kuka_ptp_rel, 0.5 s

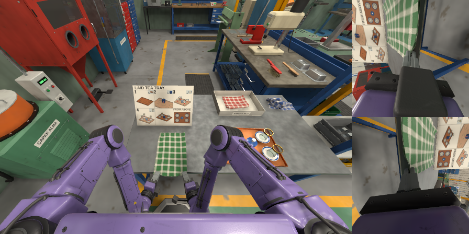R joints 79 -11 21 119 -41 125 22, 307 -49 810, 84 24 -49, 48 13 87, 3. L joints 77 4 18 124 -145 -127 106, 307 108 810, 84 -22 -50, -48 13 -87, 3. Torso joints 830. Base. Head 0 50. Camera 126 0 1542, 64 0 -77, 0 -100 0

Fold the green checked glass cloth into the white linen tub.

R: PTP_REL {A1 11.73, A2 16.33, A3 7.81, A4 11.55, A5 11.32, A6 -23.52, A7 4.13}
R: GRIP(0.5)
L: PTP_REL {A1 19.99, A2 -2.92, A3 3.89, A4 10.79, A5 3.23, A6 25.23, A7 -9.98}
L: GRIP(0.1)
